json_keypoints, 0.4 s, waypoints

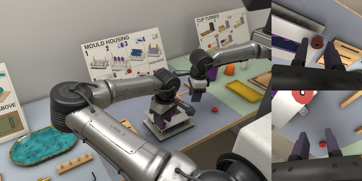R 477 -154 94, 1 0 -100, 87 -49 0, 36. L 419 58 101, 1 0 -100, -25 97 0, 36. Base. Camera -74 454 693, 70 -40 -59, -50 -86 -1
{"right": {"points": [476.5, -154.4, 214.4, 452.5, -140.7, 94.3, 501.7, -168.0, 94.5]}, "left": {"points": [417.8, 58.0, 220.6, 411.6, 85.1, 100.5, 425.6, 30.5, 100.7]}, "base": [0.0, 0.0, 0.000]}

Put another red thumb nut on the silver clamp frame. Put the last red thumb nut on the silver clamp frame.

{"right": {"points": [435.5, -236.7, 187.3, 407.7, -239.8, 67.2, 463.7, -233.6, 67.3]}, "left": {"points": [458.0, 38.6, 228.8, 436.7, 55.0, 108.8, 479.5, 23.0, 108.8]}, "base": [0.0, 0.1, 0.000]}
